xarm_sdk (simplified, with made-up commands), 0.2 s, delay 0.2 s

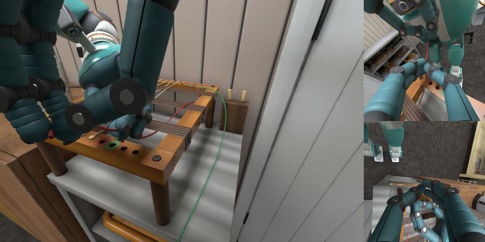R 265 115 233, -19 44 -88, -2 89 45, 0, tips 0 -7 146, 12 4 147, -12 6 147. L 326 114 189, -73 -57 -38, -39 80 -46, 0, tips 0 5 147, 12 -5 148, -12 -5 148. Base. Head 12 30. Camera 194 19 280, 85 18 -50, 21 -98 0
right.set_servo_cartesian([264.6, 114.7, 233.3, 152.8, -9.3, -173.7])
right.set_gripper_position(0)
right.move_thumb(0.0, -6.9, 146.0)
right.move_index(11.5, 3.5, 146.9)
right.move_middle(-11.5, 5.7, 147.1)
left.set_servo_cartesian([326.4, 114.1, 188.9, -129.8, -53.6, 162.1])
left.set_gripper_position(0)
left.move_thumb(0.0, 5.1, 146.8)
left.move_index(11.5, -4.7, 147.9)
left.move_middle(-11.5, -5.4, 147.6)
base.move(0.0, 0.0, 0.0)
head.move(12.0, 30.0)

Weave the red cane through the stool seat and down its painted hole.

right.set_servo_cartesian([264.5, 114.8, 233.5, 152.8, -9.3, -173.7])
right.set_gripper_position(153)
right.move_thumb(0.0, -19.9, 145.8)
right.move_index(11.5, 19.8, 146.5)
right.move_middle(-11.5, 18.7, 147.1)
left.set_servo_cartesian([326.6, 114.1, 188.8, -129.8, -53.5, 162.1])
left.move_thumb(0.0, -1.7, 144.0)
left.move_index(11.5, 0.0, 146.5)
left.move_middle(-11.5, -1.4, 146.6)
